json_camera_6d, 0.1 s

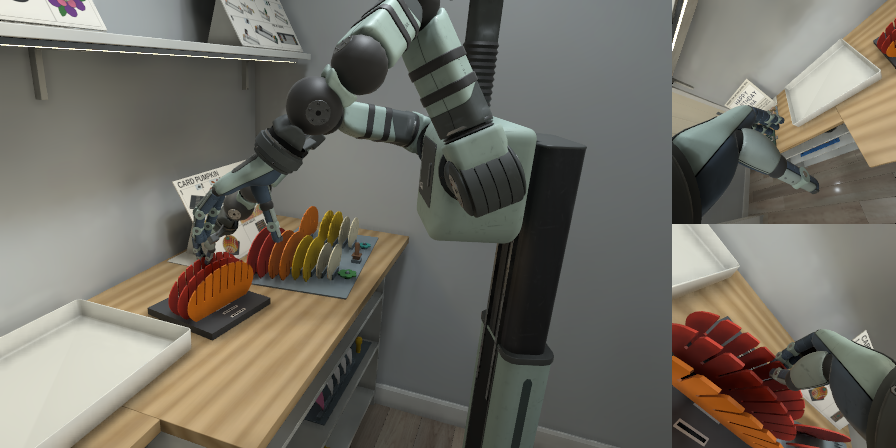R -326 90 1184, -9 89 44, -86 -29 41, 0, tips 12 34 104, 20 44 106, 5 45 105, -8 36 47. L -130 14 650, -4 95 31, 100 5 -1, 81, tips 13 10 103, 18 -89 104, 3 -89 105, -11 -90 102. Base. Camera 607, 4 -95 -31
{"right": {"position": [-0.326, 0.090, 1.184], "rotation": [-0.496, 0.343, -0.798, -0.863, -0.295, 0.410], "gripper": 0.000, "thumb": [0.012, 0.034, 0.104], "index": [0.020, 0.044, 0.106], "middle": [0.005, 0.045, 0.105], "ring": [-0.008, 0.036, 0.047]}, "left": {"position": [-0.130, 0.014, 0.650], "rotation": [0.019, -0.314, 0.949, 0.999, 0.046, -0.005], "gripper": 0.081, "thumb": [0.013, 0.010, 0.103], "index": [0.018, -0.089, 0.104], "middle": [0.003, -0.089, 0.105], "ring": [-0.011, -0.090, 0.102]}, "base": [0.000, 0.000, 0.000]}

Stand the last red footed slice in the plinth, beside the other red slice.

{"right": {"position": [-0.324, 0.092, 1.186], "rotation": [-0.496, 0.326, -0.805, -0.862, -0.297, 0.410], "gripper": 0.000, "thumb": [0.014, 0.049, 0.098], "index": [0.018, 0.036, 0.102], "middle": [0.004, 0.037, 0.101], "ring": [-0.008, 0.035, 0.047]}, "left": {"position": [-0.130, 0.014, 0.650], "rotation": [0.019, -0.313, 0.950, 0.999, 0.047, -0.005], "gripper": 0.081, "thumb": [0.013, 0.010, 0.103], "index": [0.018, -0.089, 0.104], "middle": [0.003, -0.089, 0.105], "ring": [-0.011, -0.090, 0.102]}, "base": [0.000, 0.000, 0.000]}
